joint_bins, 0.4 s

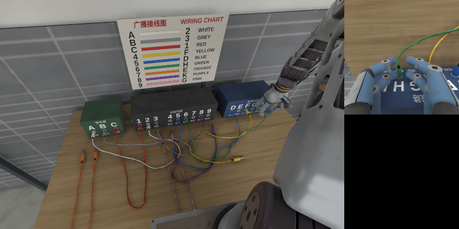R joints 40 48 95 6 33 -135, 724 -384 70, 9 0 -100, -1 100 0, 21, tips 18 -19 147, 18 18 147, -18 17 147, -18 -17 147. Torso joints 486. Base. Head -10 47. Camera 251 176 637, 67 -12 -73, -17 -99 0

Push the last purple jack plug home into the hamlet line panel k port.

108 103 169 117 118 168 64 128 124 128 128 132 128 128 134 128 128 122 128 128 128 128 128 128 128
